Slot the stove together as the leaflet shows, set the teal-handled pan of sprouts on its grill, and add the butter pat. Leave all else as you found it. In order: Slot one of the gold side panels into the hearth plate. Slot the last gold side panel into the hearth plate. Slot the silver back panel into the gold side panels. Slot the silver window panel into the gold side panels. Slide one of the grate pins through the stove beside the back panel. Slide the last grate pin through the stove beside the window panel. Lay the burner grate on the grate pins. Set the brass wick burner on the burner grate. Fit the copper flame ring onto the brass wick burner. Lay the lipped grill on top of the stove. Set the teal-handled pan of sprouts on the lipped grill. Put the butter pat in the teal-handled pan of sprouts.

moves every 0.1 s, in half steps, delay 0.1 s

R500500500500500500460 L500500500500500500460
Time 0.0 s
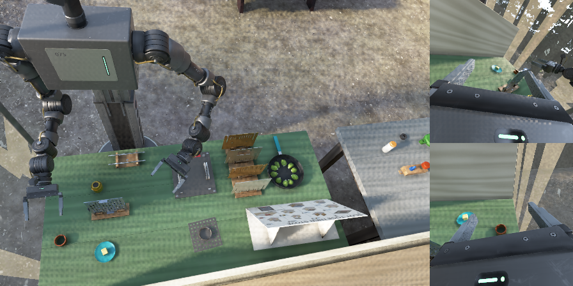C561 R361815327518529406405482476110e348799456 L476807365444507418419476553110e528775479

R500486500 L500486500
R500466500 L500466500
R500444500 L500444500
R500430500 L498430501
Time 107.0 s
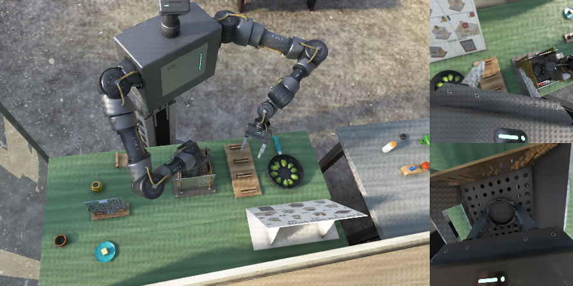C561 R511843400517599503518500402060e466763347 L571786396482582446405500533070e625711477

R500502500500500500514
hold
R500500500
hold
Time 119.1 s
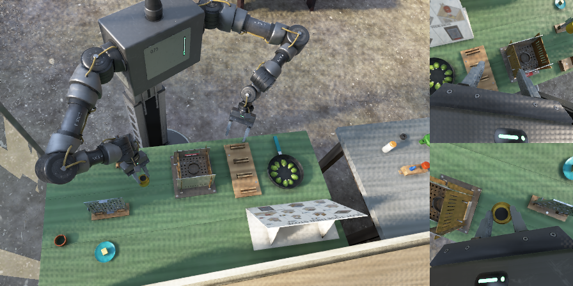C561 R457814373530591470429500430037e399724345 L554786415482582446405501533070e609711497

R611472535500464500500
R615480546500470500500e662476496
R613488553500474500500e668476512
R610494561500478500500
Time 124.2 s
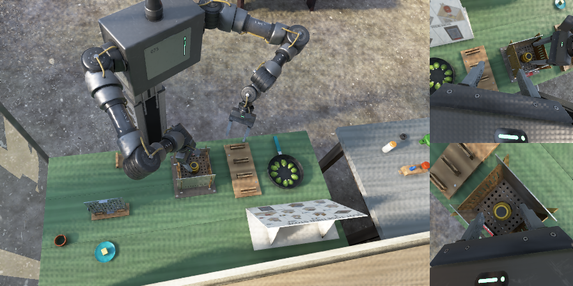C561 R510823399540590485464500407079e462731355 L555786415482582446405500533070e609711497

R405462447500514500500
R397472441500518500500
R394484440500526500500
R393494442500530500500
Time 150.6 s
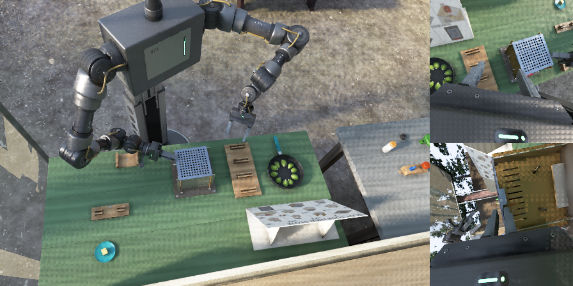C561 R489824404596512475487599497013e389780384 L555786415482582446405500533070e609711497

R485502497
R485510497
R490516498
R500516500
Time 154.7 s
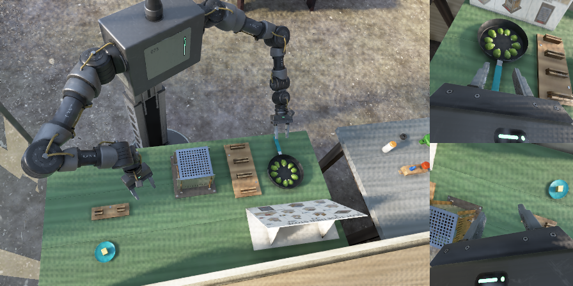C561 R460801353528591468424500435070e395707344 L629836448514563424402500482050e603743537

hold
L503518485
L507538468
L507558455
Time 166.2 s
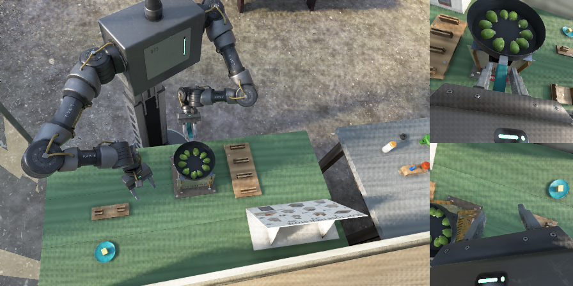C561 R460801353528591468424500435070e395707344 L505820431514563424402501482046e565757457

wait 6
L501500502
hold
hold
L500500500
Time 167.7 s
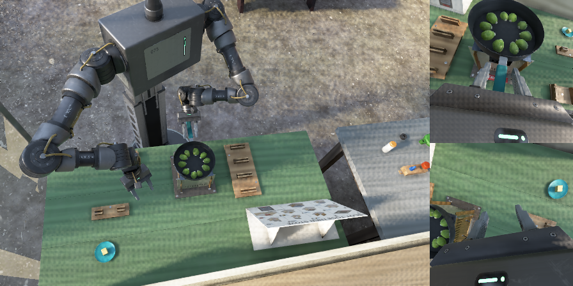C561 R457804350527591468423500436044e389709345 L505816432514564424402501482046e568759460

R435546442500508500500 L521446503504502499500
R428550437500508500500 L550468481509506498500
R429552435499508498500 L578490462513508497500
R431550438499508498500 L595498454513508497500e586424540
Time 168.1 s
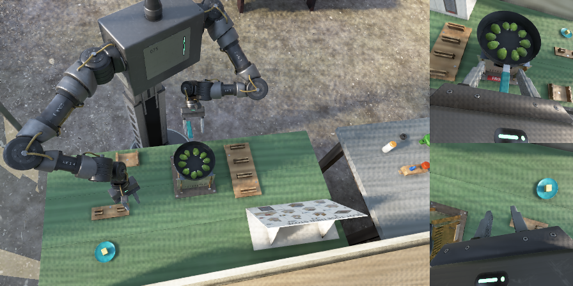C561 R444813338525591467420501440039e374714352 L514809430513567427401503485070e580753468

R437546441500508500500 L588496459514508498500e582468588
R454532458 L542488467508510504500e543556640
R472518476 L515488477e490630677
R484508490497502500500 L525492495502502499500e448646680
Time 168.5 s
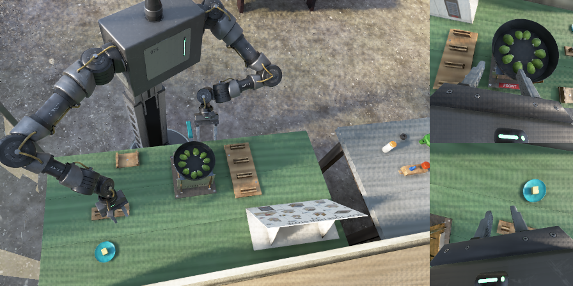C561 R434821329524591466418501443039e369715355 L524808422508573432400503491070e589761492

R487506490 L537496503e445602636
R487508490 L527494504502498496500e459560582
R488510486 L510494497e470538542
R488512486500502500500 Le481522521
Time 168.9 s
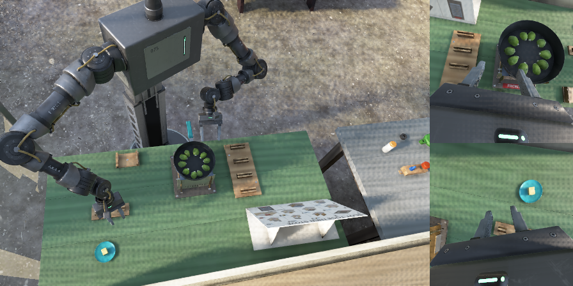C561 R432822327524591465417500444039e368715356 L529808423510573433401506491070e581775511

R487510488
R488508489500502500500
R489506491 L501498502
R489508491
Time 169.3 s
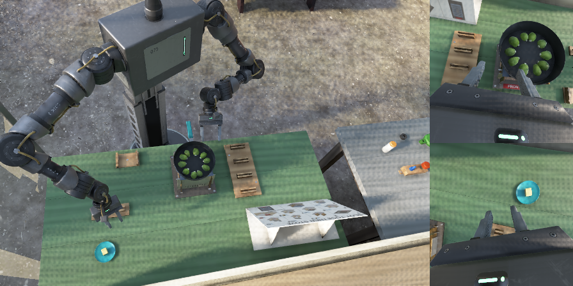C561 R430824325524591465417500445039e368716356 L529808423511573433401506490070e579777513

R489508491500502500500 L500500500500500500500
R492506494
hold
hold
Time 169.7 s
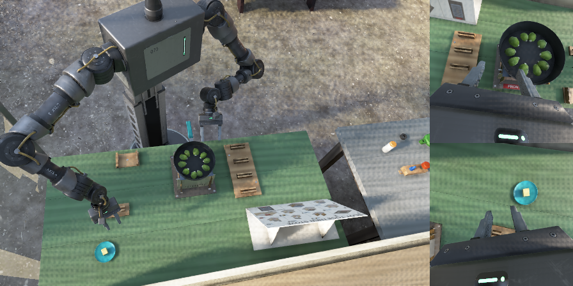C561 R428825323523591465416500445039e368716356 L529808423511573433401506490070e578777514

hold
hold
R493504495 L501492489496504501500e474520501
R489508491 L510488484496506501500e459534504
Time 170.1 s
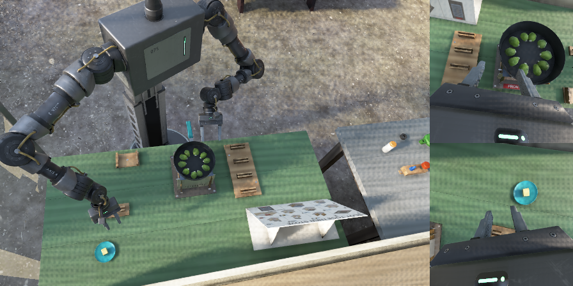C561 R428825323523591465416500445039e368716356 L530808423511573432401506491070e579777514

R485510489500502500500 L519486482496506501500e467526502
R487508488 L521488485497506500500e493504498
R487510488 L519486482496506498500e512492492
R474520475500502500500 L539472472496512501500e545462472
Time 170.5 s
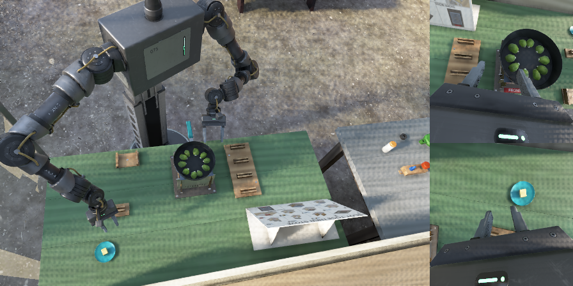C561 R425827320523591464416500446039e367717356 L533805419507570429400505495070e574781513

R456532461501506502500 L566456460497518503500e576430459
R446538452501506502500 L592446464504516505500e596400455
R449540449500506500500 L602448481514510504500
R455532459e501524504 L606448502520502504500e592368469
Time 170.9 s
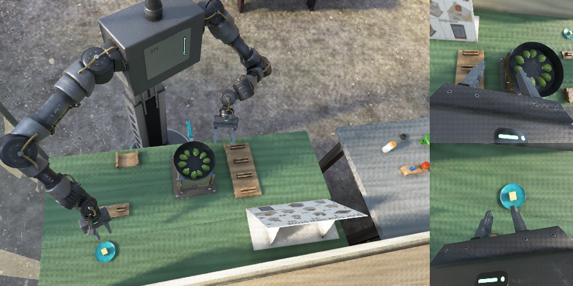C561 R417833313522591465414500449039e368719356 L546797413499570429400503504070e586770508

R464522470497504500500e500522506 L604450517524494503500e588356480
R477512485e498514504 L590456523523490502500e570366490
R492504494 L569466523518490503500e546398498
L540482513511494501500e524442501
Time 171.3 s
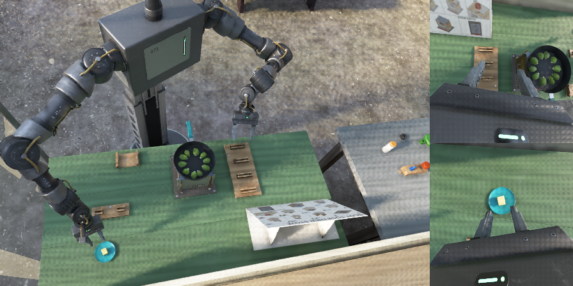C561 R411837308521591463413500451039e368722356 L565787415500580440400501501070e602744504

L517492504
hold
hold
hold
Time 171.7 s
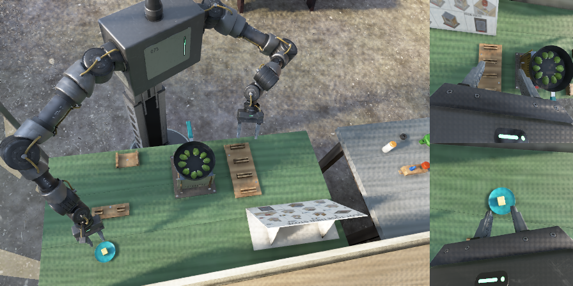C561 R411838308521591463413500451039e369722356 L568786416501582443400500499070e605736504

hold
hold
R507518489
R513536478
R519556470501502502500
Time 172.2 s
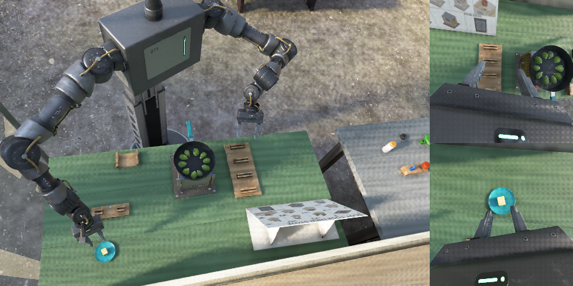C561 R411838307521590463413500451039e369723356 L568786417501582443400500499070e605737504

R520562468
R516564476
R508558485500500500500
R503550495
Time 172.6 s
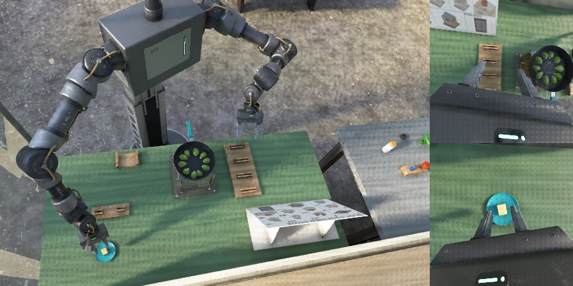C561 R415852301520591464413500451039e382735353 L568786416501582443400500499070e605737504

R499542498
R498526501
R500510500
hold
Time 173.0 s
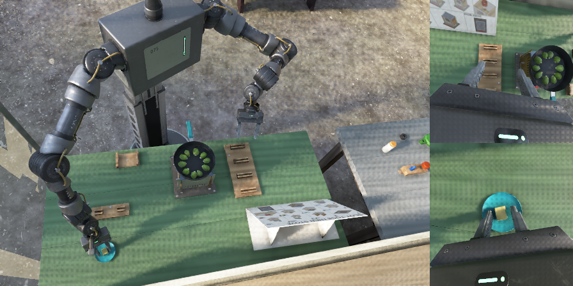C561 R415859301520591464413500451039e386740354 L568786417501582443400500499070e605737504

R500500500500500500497
hold
R500498500500500500496
hold
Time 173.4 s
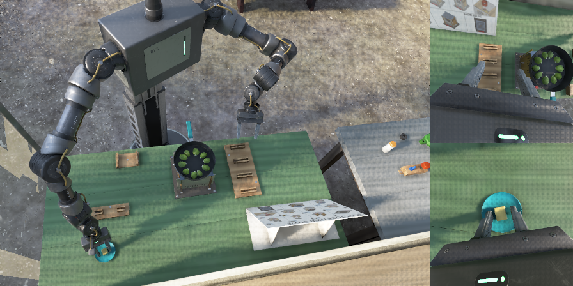C561 R415859301520591464413500451035e386741354 L568786417501582443400500499070e605737504

R500498500500500500497
hold
R500500500500500500497
hold
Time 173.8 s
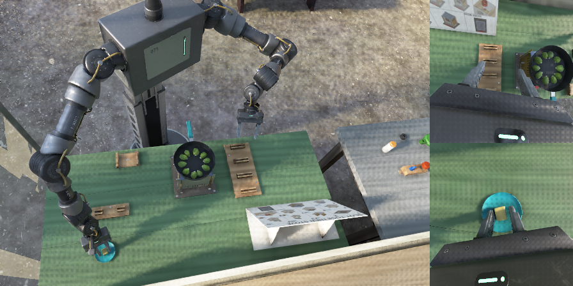C561 R415859301520591464413500451032e386740354 L568786416501582443400500499070e605737504

R501500502500500500497
hold
R500500500500500500497
hold
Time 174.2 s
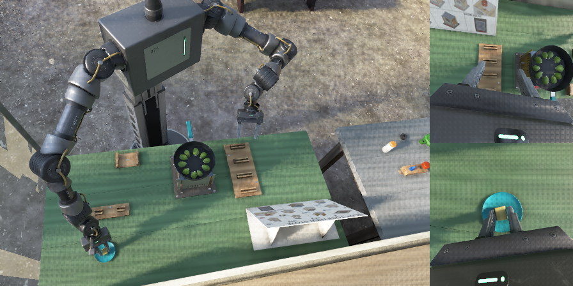C561 R415859301520591464413500451026e386741354 L568786416501582443400500499070e605737504

R500500500500500500497
hold
hold
hold
R503476503
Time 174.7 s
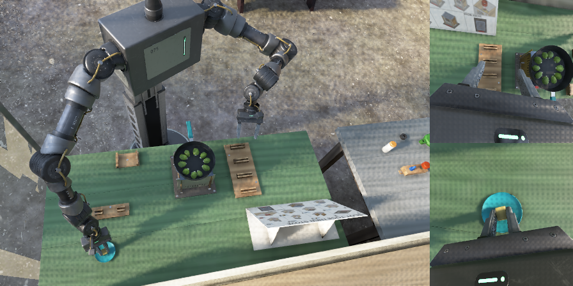C561 R415859301520591464413500451021e386741354 L568786416501582443400500499070e605737504

R508452509
R522434523499498498500
R541434542500494500500
R556434557500492500500
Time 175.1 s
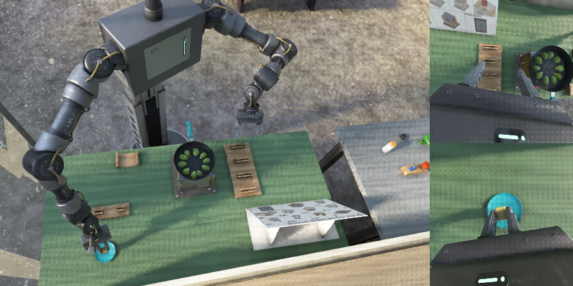C561 R417851303520591463413500451021e381734353 L568786416501582443400500499070e605737504

R566436565500490500500e479454497
R570438570500490500500
R571436571502490499500
R572436573503492500500
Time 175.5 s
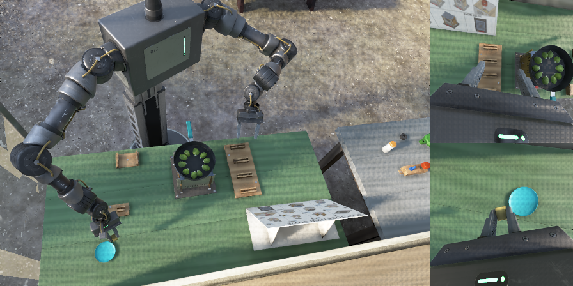C561 R429839315523591464416500446021e376725353 L568786417501582443400500499070e605737504

R570436570501492502500
R572438570500490500500
R572438570500490500500e525480484
R572438573502492499500e538482480
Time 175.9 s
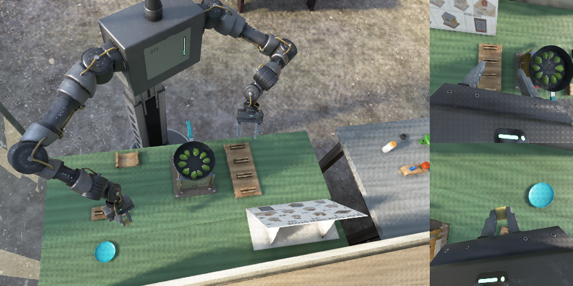C561 R443826329525591466419500441021e377721352 L568786417501582443400500499070e605737504

R574440571500492500500e552484474
R575448576501490502500e572488470
R578454576501490502500e591490468
R580462579500490500500e609492468
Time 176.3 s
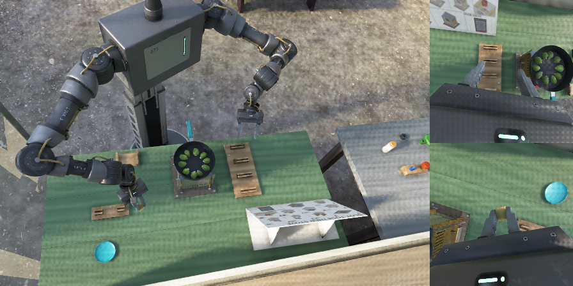C561 R459813345527591468424500435021e391717345 L568786417501582443400500499070e605737504

R583470582500490500500e630494471
R582480585501490502500e649496478
R585486585501490502500e664496489
R585494585500490500500e670498503
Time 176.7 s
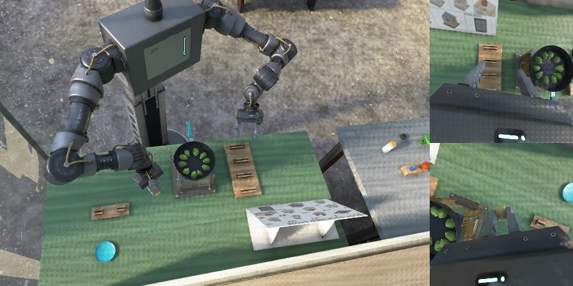C561 R473808359529591470428500431021e410717342 L568786416501582443400500499070e605737504

R584498586500488500500e670496518
R582500585501490502500
R582498585501490502500
R582500585500490500500e653488556
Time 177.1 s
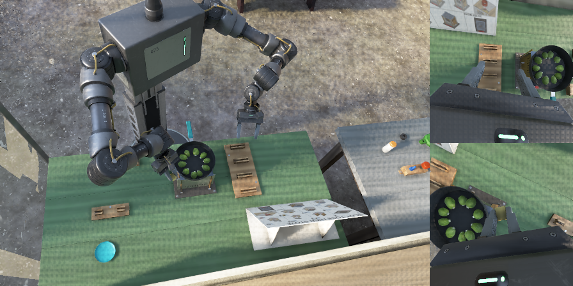C561 R491807377531591472434500425021e451716347 L568786416501582443400500499070e605737504

R582500585500488500500e644478567
R579504580500490500500e625482570
R572512575500490500500
R550526552
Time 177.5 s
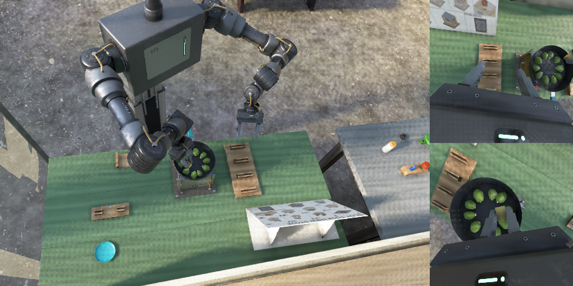C561 R505807392532591475439500421021e471713357 L568786417501582443400500499070e605737504

R525536526
R506530508
hold
hold
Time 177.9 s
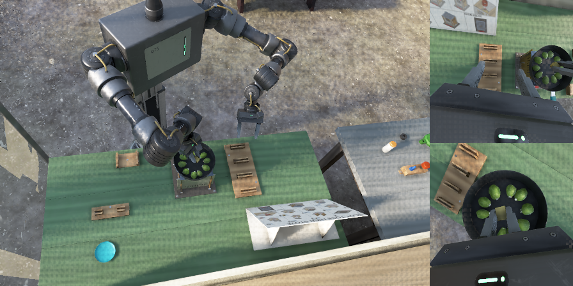C561 R513813399533591475441499419021e479719364 L568786417501582442400500499070e605737504

hold
hold
hold
R499514498
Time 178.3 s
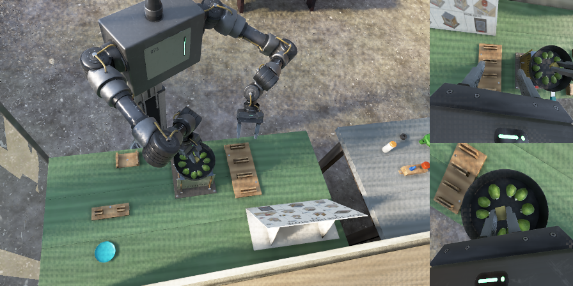C561 R513813399533591475441500419021e479719364 L568786417501582442400500499070e605737504

R499526498
R497532500
R498526501500498500500
R500522500
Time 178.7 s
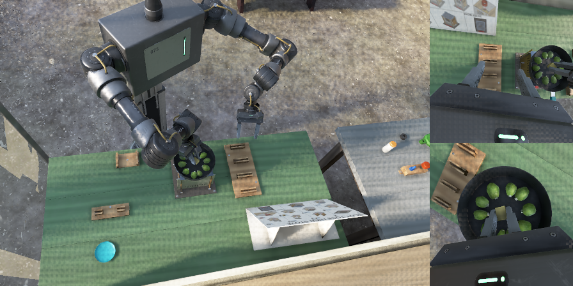C561 R512817399533591475441500419021e478723364 L568786416501582443400500499070e605737504

R500516500
R498510501
hold
R500500500
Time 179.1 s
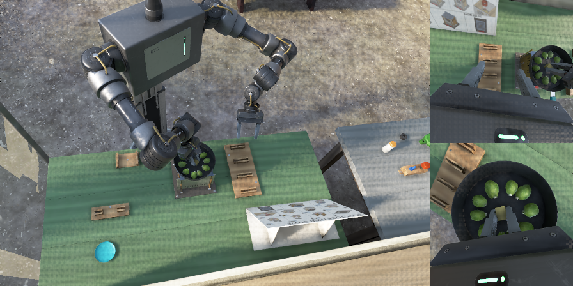C561 R512821399534591475442500419021e476726363 L568786417501582443400500499070e605737504

hold
hold
R500500500500500500513
hold
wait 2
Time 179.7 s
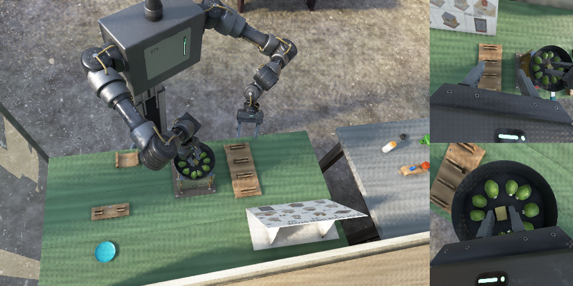C561 R512821399534591475442500419034e476726363 L568786417501582443400500499070e605737504

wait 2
R500478500
R499456498500500500536
R496440495
R491440489
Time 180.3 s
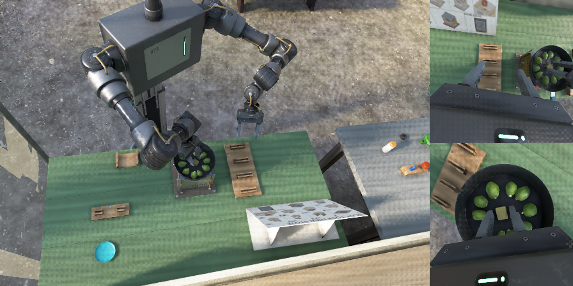C561 R512817399534591476442500419034e477723363 L568786416501582443400500499070e605737504

R478444468
R465450446
R449458428e414452436
R443462420
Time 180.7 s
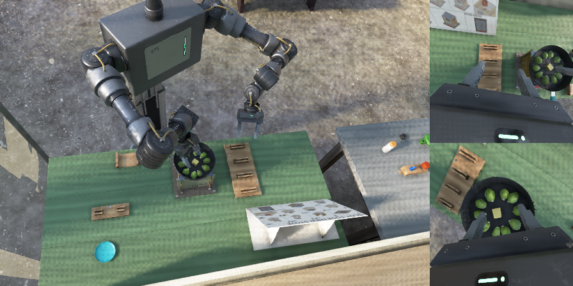C561 R509806394534591475442500419070e472713358 L569786417501582442400500499070e605737504

R443464420
R449466428
R460470440
R471478456
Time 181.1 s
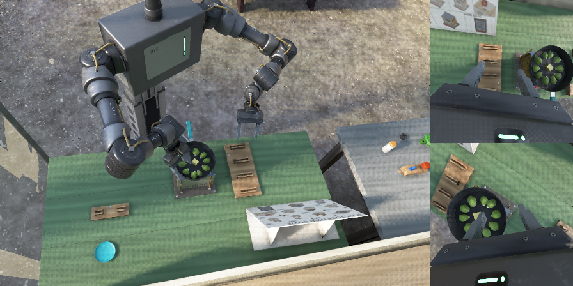C561 R498798378534591476442500419070e451706346 L568786416501582443400500499070e605737504

R483488477
hold
hold
hold
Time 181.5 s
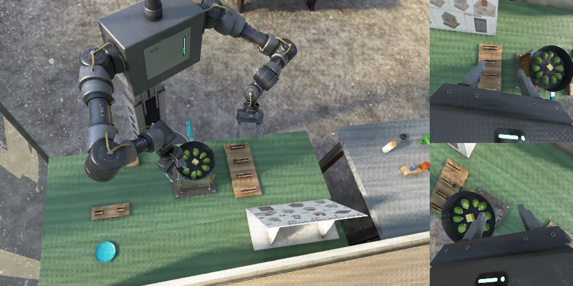C561 R494796372534591476442500419070e440704343 L568786416501582443400500499070e605737504

hold
hold
hold
hold
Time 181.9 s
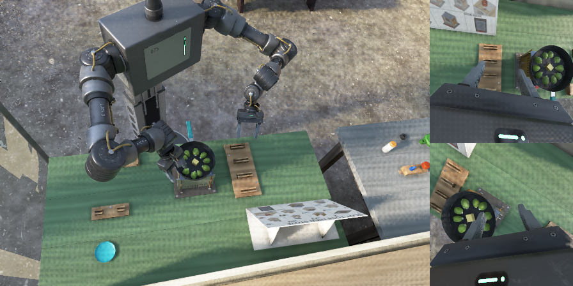C561 R494796372534591476442500419070e440704343 L568786417501582443400500499070e605737504

hold
hold
R500500500
hold
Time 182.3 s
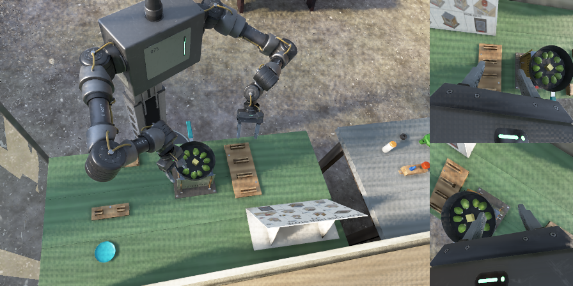C561 R494796372534591475442500419070e440704343 L568786417501582443400500499070e605737504

hold
hold
hold
hold
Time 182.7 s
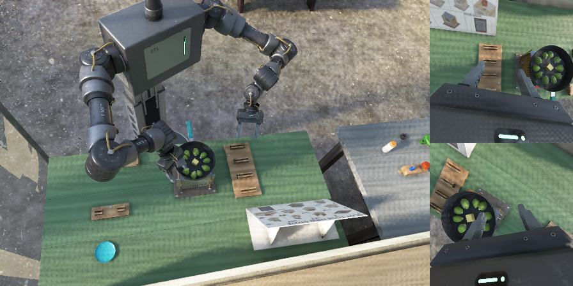C561 R494796372534591476442500419070e440704343 L568786417501582443400500499070e605737504

done
